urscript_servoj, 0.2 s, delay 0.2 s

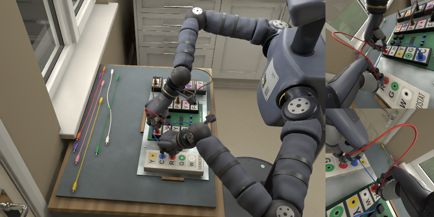R joints 96 11 -102 97 61 -57 64, 520 104 79, 1 1 -100, 82 57 1, 0, tips 15 39 124, 24 55 126, 6 47 123, -10 41 61, -21 40 55. L joints 60 71 -62 127 70 -60 21, 456 224 80, 0 0 -100, -82 58 -1, 0, tips 15 -40 124, 24 -46 124, 6 -46 124, -10 -42 57, -22 -41 52. Torso joints 631. Base. Camera 445 889 977, 5 -70 -71, -100 -8 1
servoj([1.6782, 0.1981, -1.7834, 1.6959, 1.0637, -0.9938, 1.1118]) # right
rq_move(255) # right
set_thumb([0.015, 0.039, 0.124]) # right
set_index([0.024, 0.055, 0.126]) # right
set_middle([0.006, 0.047, 0.123]) # right
set_ring([-0.010, 0.041, 0.061]) # right
set_little([-0.021, 0.040, 0.055]) # right
servoj([1.0428, 1.2467, -1.0744, 2.2198, 1.2241, -1.0441, 0.3578]) # left
rq_move(255) # left
set_thumb([0.015, -0.040, 0.124]) # left
set_index([0.024, -0.046, 0.124]) # left
set_middle([0.006, -0.046, 0.124]) # left
set_ring([-0.010, -0.042, 0.057]) # left
set_little([-0.022, -0.041, 0.052]) # left
set_torso([0.631])
set_base([0.000, 0.000, 0.0000])

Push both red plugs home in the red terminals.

servoj([1.6651, 0.1937, -1.7954, 1.6819, 1.0639, -0.9891, 1.1038]) # right
set_thumb([0.016, 0.046, 0.122]) # right
set_index([0.023, 0.049, 0.124]) # right
set_middle([0.005, 0.046, 0.123]) # right
set_ring([-0.010, 0.040, 0.061]) # right
set_little([-0.020, 0.040, 0.055]) # right
servoj([1.0229, 1.2472, -1.0852, 2.2134, 1.2092, -1.0236, 0.3551]) # left
set_thumb([0.015, -0.045, 0.122]) # left
set_index([0.023, -0.043, 0.123]) # left
set_ring([-0.010, -0.042, 0.060]) # left
set_little([-0.021, -0.040, 0.055]) # left
set_torso([0.630])
set_base([0.000, 0.000, 0.0001])
